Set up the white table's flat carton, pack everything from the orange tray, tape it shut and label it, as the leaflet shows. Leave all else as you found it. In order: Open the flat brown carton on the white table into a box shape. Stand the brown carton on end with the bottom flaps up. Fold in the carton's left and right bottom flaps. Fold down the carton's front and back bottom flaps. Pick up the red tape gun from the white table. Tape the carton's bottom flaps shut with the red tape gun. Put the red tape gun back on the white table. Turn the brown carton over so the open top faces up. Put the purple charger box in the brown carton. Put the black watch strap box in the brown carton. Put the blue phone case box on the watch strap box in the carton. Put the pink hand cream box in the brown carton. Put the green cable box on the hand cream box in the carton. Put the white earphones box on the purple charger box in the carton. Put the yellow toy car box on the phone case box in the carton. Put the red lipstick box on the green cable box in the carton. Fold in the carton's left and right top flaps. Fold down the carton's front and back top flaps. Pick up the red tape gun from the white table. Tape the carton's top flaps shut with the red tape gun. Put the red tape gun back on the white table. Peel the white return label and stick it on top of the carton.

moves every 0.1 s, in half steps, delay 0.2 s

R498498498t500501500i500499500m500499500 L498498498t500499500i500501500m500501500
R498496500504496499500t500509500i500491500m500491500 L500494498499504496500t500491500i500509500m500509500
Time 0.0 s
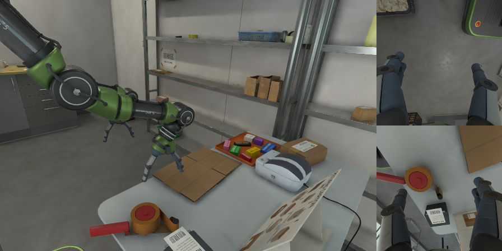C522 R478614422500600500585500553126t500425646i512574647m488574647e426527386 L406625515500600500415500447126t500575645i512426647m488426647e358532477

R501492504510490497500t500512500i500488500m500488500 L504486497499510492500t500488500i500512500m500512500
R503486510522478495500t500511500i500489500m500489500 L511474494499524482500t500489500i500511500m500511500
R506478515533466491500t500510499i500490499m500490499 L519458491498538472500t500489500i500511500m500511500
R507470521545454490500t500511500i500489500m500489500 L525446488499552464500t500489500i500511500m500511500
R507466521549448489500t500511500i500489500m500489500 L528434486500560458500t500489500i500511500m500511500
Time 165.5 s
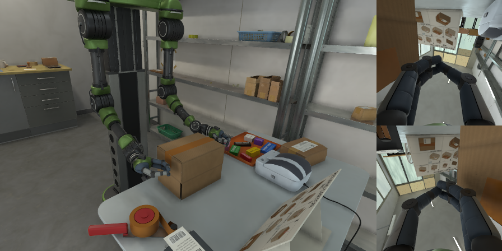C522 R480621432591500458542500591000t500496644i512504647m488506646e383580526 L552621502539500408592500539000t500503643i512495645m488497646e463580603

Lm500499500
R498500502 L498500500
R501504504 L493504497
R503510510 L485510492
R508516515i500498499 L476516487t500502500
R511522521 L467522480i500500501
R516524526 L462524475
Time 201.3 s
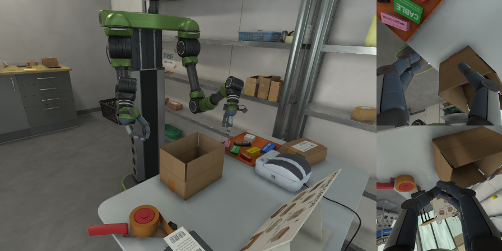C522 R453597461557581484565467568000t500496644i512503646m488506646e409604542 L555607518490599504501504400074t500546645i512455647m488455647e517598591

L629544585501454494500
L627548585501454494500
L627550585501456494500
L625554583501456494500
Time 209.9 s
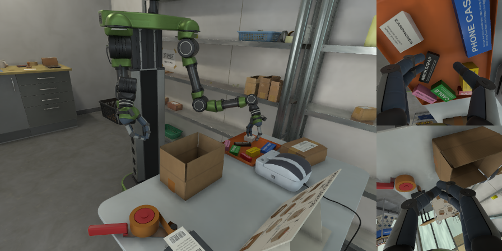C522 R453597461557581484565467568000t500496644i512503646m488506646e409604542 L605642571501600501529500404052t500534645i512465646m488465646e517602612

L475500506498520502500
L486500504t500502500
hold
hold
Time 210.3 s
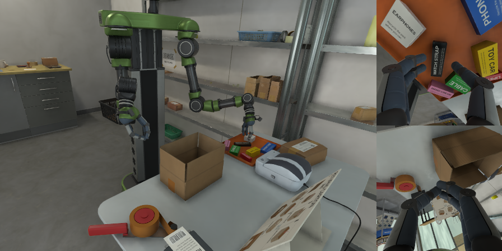C522 R453597461557581484565467568000t500496644i512503646m488506646e409604542 L598642572500600500511500401049t500533646i512467646m488467647e515603613

hold
L500508502
L501520504
L501540506
L499556508
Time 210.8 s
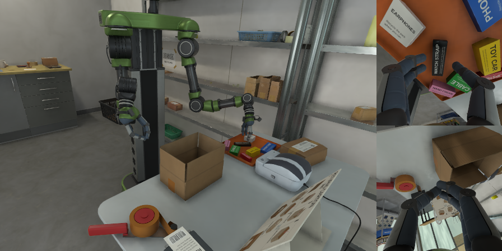C522 R453597461557581484565467568000t500496644i512503646m488506646e409604542 L598643572500600500510500400051t500535645i512467646m488467646e515603614

L499560508
L499556506
L499542504
L498528502
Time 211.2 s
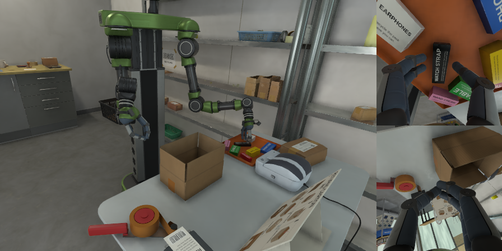C522 R453597461557581484565467568000t500496644i512503646m488506646e409604542 L598651573500600500510500400051t500535645i512467646m488467646e513603614

hold
L500506500
hold
Lt500496500i500504500m500504500
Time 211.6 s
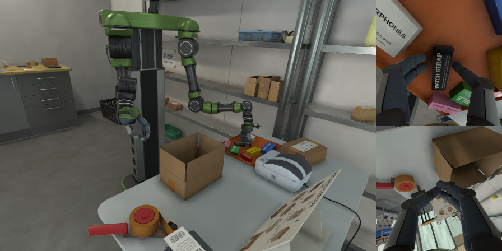C522 R453597461557581484565467568000t500496644i512503646m488506646e409604542 L598655574500600500510500400051t500535645i512467646m488467646e513603614

Lt500488500i500512500m500512500
Lt500488500
Lt500488500i500512500m500512500
Rt500501500 Lt500499500i500501500m500499500
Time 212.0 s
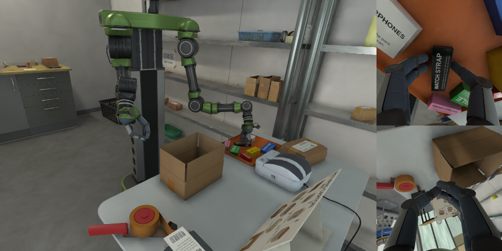C522 R453597461557581484565467568000t500496644i512503646m488506646e409604542 L598655573500600500510500400034t500526646i512475647m488475647e513603614

Lt500497498i500502499m500501499
Lt500493497i500505498m500504498
Lt500492497i500506498m500506498
Lt500492498i500508498m500507498
hold
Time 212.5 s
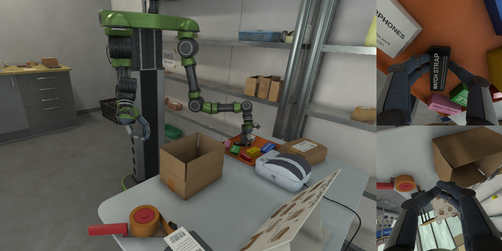C522 R453597461557581484565467568000t500496644i512503646m488506646e409604542 L598655573500600500510500400032t500525645i512475647m488476646e513603614

Ri500499500
hold
Rt500500499
hold
Ri500498499
Rt500501500 L498496502
L498486502
L498472502
L498446500
L495422497
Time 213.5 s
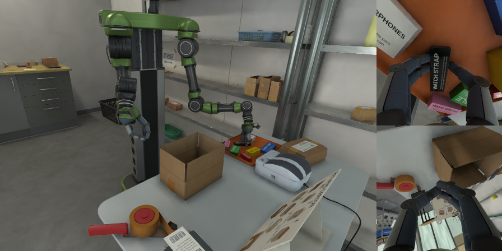C522 R453597461557581484565467568000t500495644i512503646m488506646e409604542 L598655574500600500510500400031t500525645i512476647m488476646e513603614

L479410481500504500500
L460406461502510500500
L434412435502518500500
L415418415500524500500
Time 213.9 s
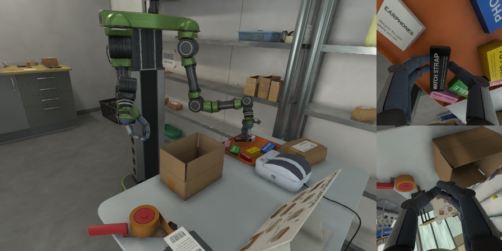C522 R453597461557581484565467568000t500495644i512503646m488506646e409604542 L597643572500600500509500400031t500525645i512476647m488476646e513603614

L403424403500528500500
L399426397498528500500
L397424397500528502500
L397422397498528502500
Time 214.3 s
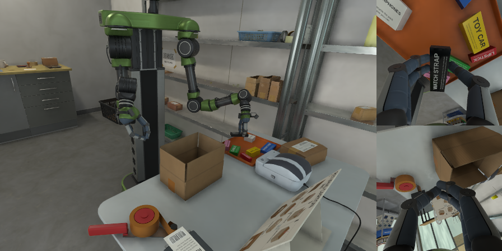C522 R453597461557581484565467568000t500495644i512503646m488506646e409604542 L584631559501600501496501400031t500525645i512476647m488476646e511604611

L399420397500530502500
L399422397498530502500
L396422395500530502500
L396424395498530502500
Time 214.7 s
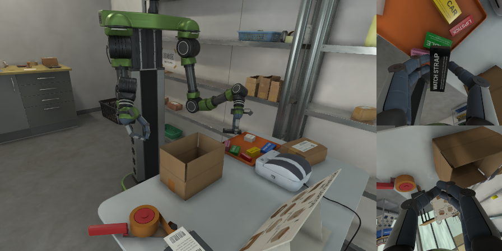C522 R453597461557581484565467568000t500495644i512503646m488506646e409604542 L568619543501600501481501402031t500525645i512476647m488476646e511603606

L396426393498530500500
L394430394498530500500
L392436394500530500500
L392442392500530502500
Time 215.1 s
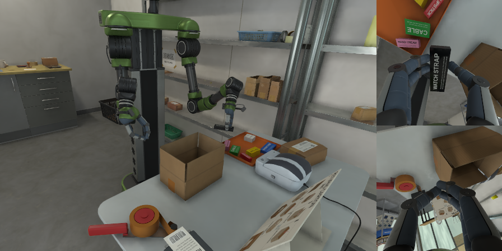C522 R453597461557581484565467568000t500495644i512503646m488506646e409604542 L552607526501600500465501406031t500525645i512476647m488476646e513600595

L390454390500530502500
L389466388498532502500
L389486388498532502500
L390504390498532500500
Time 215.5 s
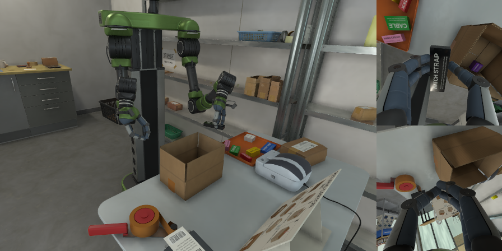C522 R453597461557581484565467568000t500495644i512503646m488506646e409604542 L537599511501600501452501412031t500525645i512476647m488476646e513597585

L394524394498530500500
L399536401498528500500
L418536421498522500500
L439530442498516500500
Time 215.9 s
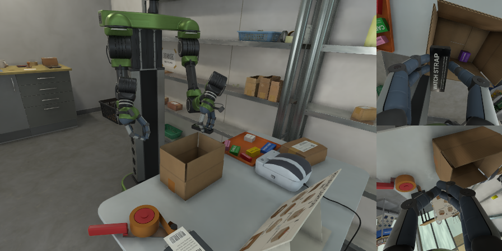C522 R453597461557581484565467568000t500495644i512503646m488506646e409604542 L518599491501600501436501423031t500525645i512476647m488476646e508591572

L467518468498510500500
L484508486
hold
hold
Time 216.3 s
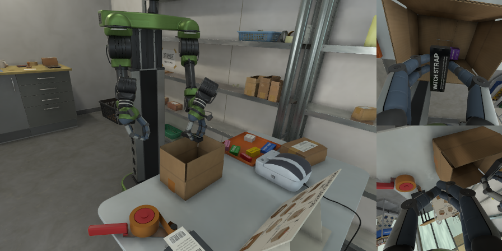C522 R453597461557581484565467568000t500495644i512503646m488506646e409604542 L509604482501600501430501429031t500525645i512476647m488476646e506590568

hold
Rt500502500
hold
Ri500498499 L503498504
Rt500501499
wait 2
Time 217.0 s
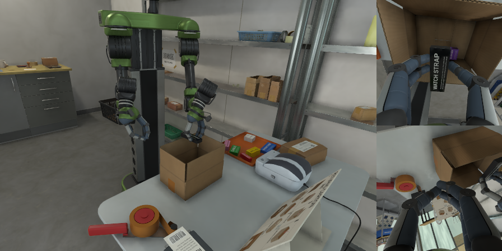C522 R453597461557581484565467568000t500496645i512504646m488506646e409604542 L508604481501600500429501430031t500525645i512476647m488476646e505590568

hold
L500514502
L501532504
L501564504
L503592504
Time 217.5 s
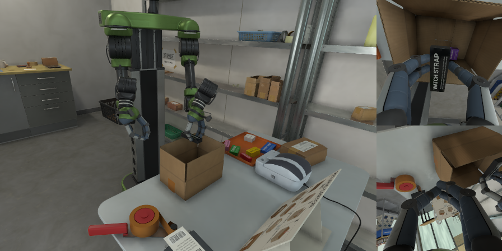C522 R453597461557581484565467568000t500496644i512503646m488506646e409604542 L508605481501600500429501430031t500525645i512476647m488476646e505590569

L503616504
L503628504
L501634504i500508497m500506499
L501636504
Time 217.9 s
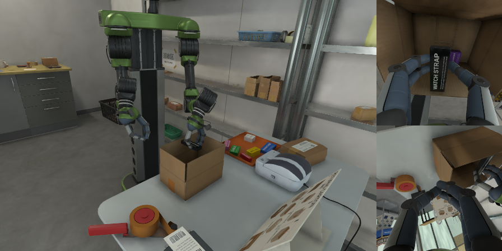C522 R453597461557581484565467568000t500496644i512503646m488506646e409604542 L509619481500600501429501430031t500525645i512476647m488476646e504593574

L501634504
L501628504
L501604504
L501576504
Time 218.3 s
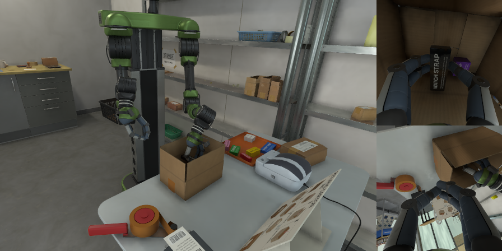C522 R453597461557581484565467568000t500496644i512503646m488506646e409604542 L509641482500600501429501430031t500525645i512476646m488476646e504595578

L500548502
L500530502
hold
L500506502t500494499i500506499m500504499
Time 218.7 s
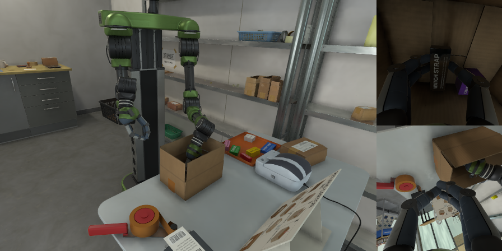C522 R453597461557581484565467568000t500496644i512503646m488506646e409604542 L509653482501600501429501430031t500525645i512476646m488476646e503596579

Lt500498500i500502500m500501500
Lt500501500i500499500m500499500
Lt500502500i500498500m500498500
Lt500503500i500497500m500497500
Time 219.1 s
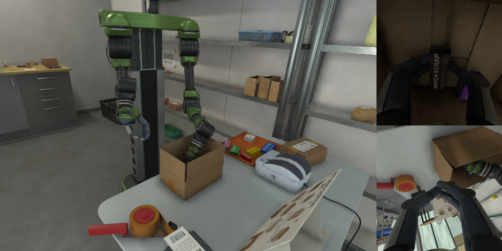C522 R453597461557581484565467568000t500496644i512503646m488506646e409604542 L509655482501600500429501430033t500526645i512476646m488476647e503596579

Lt500504500i500496500m500496500
Lt500504500i500496500m500495500
hold
Lt500502500i500498500
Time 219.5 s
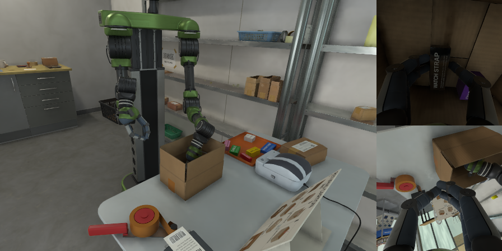C522 R453597461557581484565467568000t500496644i512503646m488506646e409604542 L509655482501600500429501430040t500529645i512472646m488472647e503596579

hold
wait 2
L500484502
L500464502
L500428502
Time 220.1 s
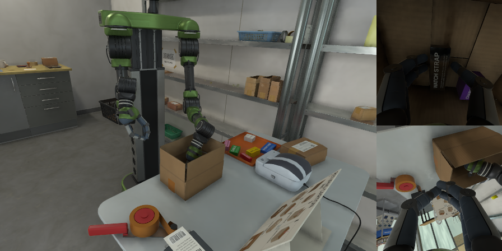C522 R453597461557581484565467568000t500496644i512503646m488506646e409604542 L509655482501600500429501430045t500532645i512470646m488469647e503596579

L500394502
L500366502
L500352502
L498344502
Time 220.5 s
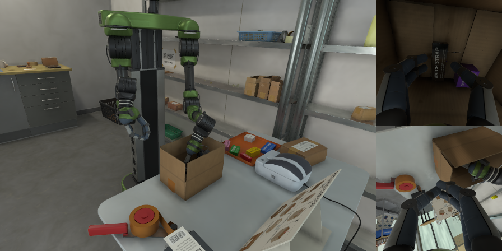C522 R453597461557581484565467568000t500496644i512503646m488506646e409604542 L509641482501600500429500430045t500532645i512470646m488469647e504595578

L500344502t500504500i500496500m500496500
L512354510500494502500t500513500i500487500m500487500
L529372522500488502500t500515500i500485500m500485500
L561406544500476502500t500511500
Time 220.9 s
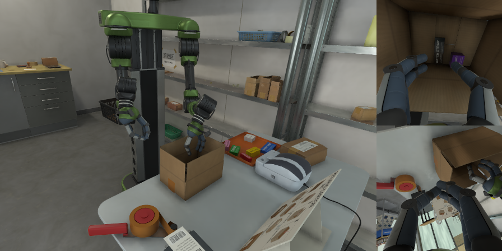C522 R453597461557581484565467568000t500496644i512503646m488506646e409604542 L509617482501600500429500429053t500536646i512466646m488466647e505593573

L592438564502464500500
L614466581502454500500i500498500
L625480587502450500500
L628492589500448500500
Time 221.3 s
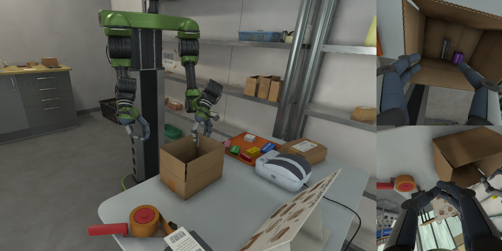C522 R453597461557581484565467568000t500496644i512503646m488506646e409604542 L518605488500600500439500421074t500546646i512455646m488455647e508592573

L628498589500448500500
L628508591502448498500
L628512591502450498500
L628520591502450498500
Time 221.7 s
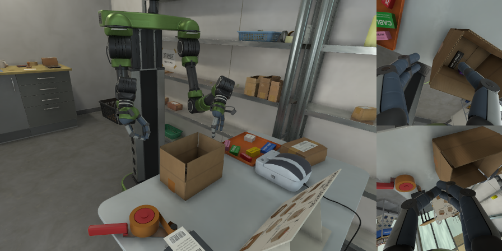C522 R453597461557581484565467568000t500496644i512503646m488506646e409604542 L539604502499600500464500407075t500547646i512455646m488454647e513595581

L628522589500450498500
L628528589500448500500
L625532587500448500500
L625536587500450498500
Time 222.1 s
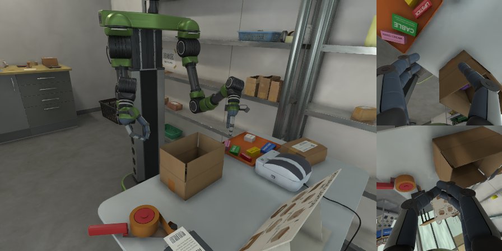C522 R453597461557581484565467568000t500496644i512503646m488506646e409604542 L559607515500600500490500400075t500547646i512455646m488454647e517598590

L623540588502450498500
L623542588502450498500
L623546586502450498500
L621550584500450498500
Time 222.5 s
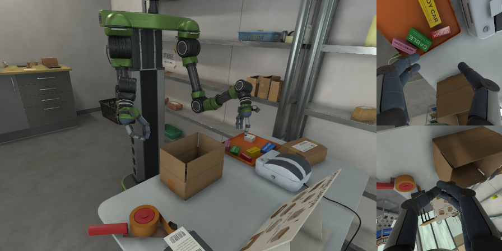C522 R453597461557581484565467568000t500496644i512503646m488506646e409604542 L579612529500600500518500402075t500547646i512455646m488454647e520599596

L621552584500452498500
L619558584500452498500
L617562582500454498500
L614568581500454498500
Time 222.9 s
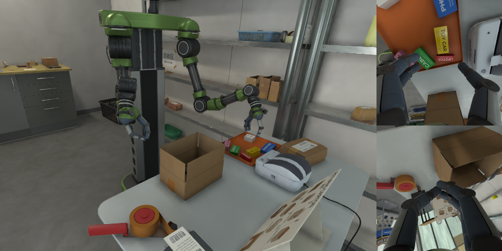C522 R453597461557581484565467568000t500496644i512503646m488506646e409604542 L598621542499600500544500410075t500547646i512455646m488454647e524599600

L612572577502456498500
L607574574502456498500
L599572569502460498500
L579558558500468498500
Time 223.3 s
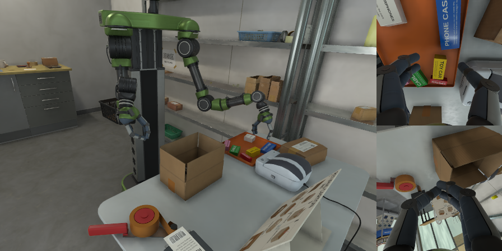C522 R453597461557581484565467568000t500496644i512503646m488506646e409604542 L619633556499600500567501426075t500547646i512455646m488454647e531597603

L558542540500476498500
L534524524
hold
hold
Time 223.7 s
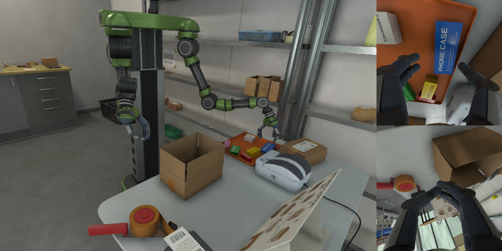C522 R453597461557581484565467568000t500496644i512503646m488506646e409604542 L630641563499600500577500436075t500547646i512455646m488454647e535595604

hold
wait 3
L496498499
hold
hold
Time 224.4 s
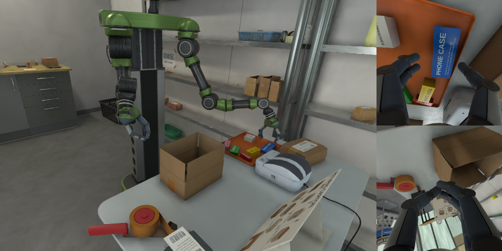C522 R453597461557581484565467568000t500496644i512503646m488506646e409604542 L631642564500600500578500438075t500547646i512455646m488454647e536594604

hold
hold
L498510500
L498522500
L498538498
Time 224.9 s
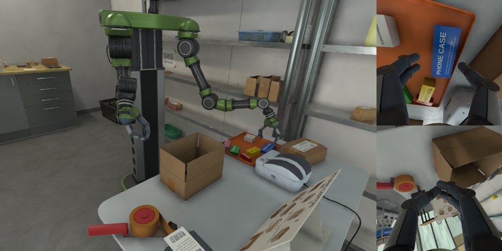C522 R453597461557581484565467568000t500496644i512503646m488506646e409604542 L631642563500600500578500438075t500547646i512455646m488454647e536594604

L500546498
L500544498
L498536500
L496524503
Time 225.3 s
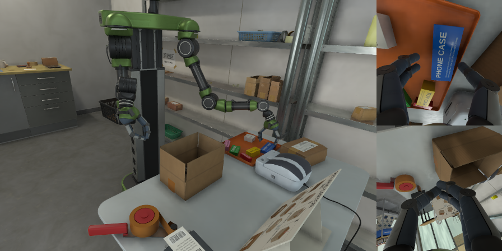C522 R453597461557581484565467568000t500496644i512503646m488506646e409604542 L631648563500600500578500438075t500547646i512455646m488454647e536595604

L493518505
L491512507
L487510510
L488512512
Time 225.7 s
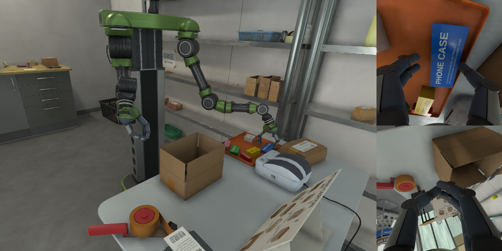C522 R453597461557581484565467568000t500496644i512503646m488506646e409604542 L630652563500600500578500437075t500547646i512455646m488454647e536595604

L486516512
L487518510t500497500
L487520510t500494500i500504500m500504500
Lt500486501i500512500m500512500
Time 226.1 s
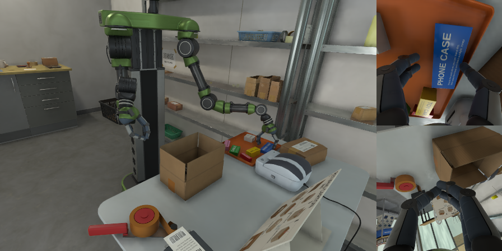C522 R453597461557581484565467568000t500496644i512503646m488506646e409604542 L629653564501600500578499437079t500550645i512455646m488454647e534596605

Li500512500
Li500512500m500512500
Lt500498501i500499500m500500499
Lt500496500i500500499m500500499
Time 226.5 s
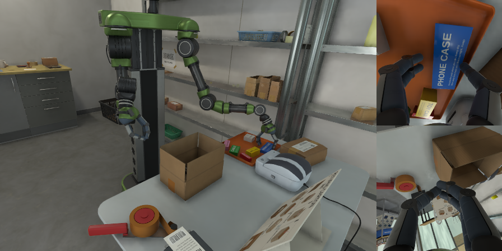C522 R453597461557581484565467568000t500496644i512503646m488506646e409604542 L629653565503600499578497438066t500548645i512465647m488464647e532596606

Lt500494500m500499499
Li500501500m500501500
hold
hold
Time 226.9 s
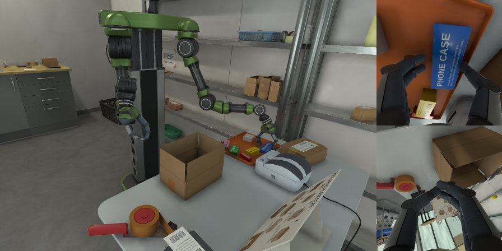C522 R453597461557581484565467568000t500496644i512503646m488506646e409604542 L629653565503600499578497438065t500548645i512466646m488466646e532596606

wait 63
L493514505t500494501i500499500m500499500
L493512505t500496501i500495500m500495500
L495510507t500498501i500490500m500490500
L495508507t500498501i500489501m500489501
L497506507i500492500
L499504506t500496501m500496500
L501502506
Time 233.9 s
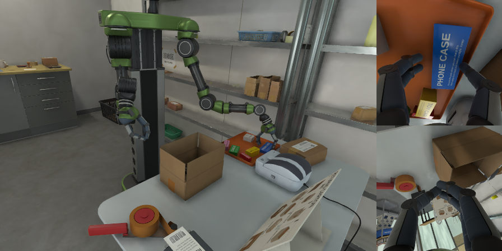C522 R453597461557581484565467568000t500496644i512503646m488506646e409604542 L629653565502600499578498437076t500550645i512457647m488457647e532596606

L501500506t500495501
L501498506t500495501
L501496506
L501494506t500496500
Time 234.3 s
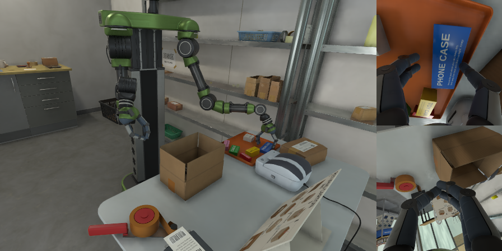C522 R453597461557581484565467568000t500496644i512503646m488506646e409604542 L629653565501600499578499437077t500548645i512454647m488454647e533596606

L503494506
L503492506500498502500
L507492505
L513494506500498500500t500501500
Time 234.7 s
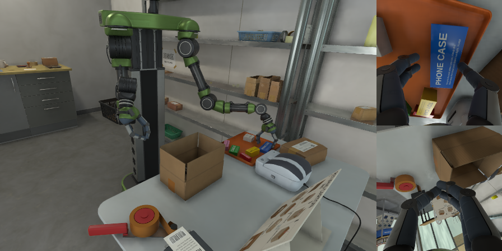C522 R453597461557581484565467568000t500496644i512503646m488506646e409604542 L629652566500600500578500437073t500545646i512454647m488454647e534596606

L518500510t500502500
L517506508
L511514507t500502500
L505518503
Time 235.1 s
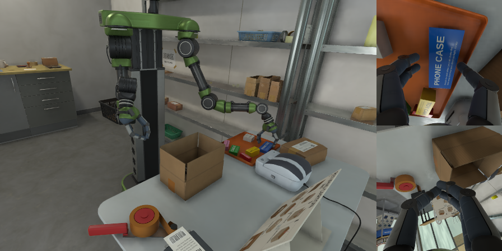C522 R453597461557581484565467568000t500496644i512503646m488506646e409604542 L632652567500600500579500438074t500545646i512454647m488454647e536595606

L500520502
L498514500
L498508500
hold
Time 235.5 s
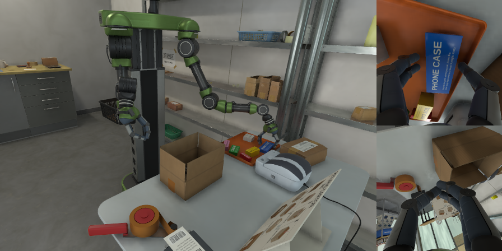C522 R453597461557581484565467568000t500496644i512503646m488506646e409604542 L633654568500600500579500438075t500546646i512454647m488454647e537594606

Lt500496500i500504500m500504500
Lt500488500i500512500m500512500
Li500512500m500512500
Lt500488500i500512500m500512500
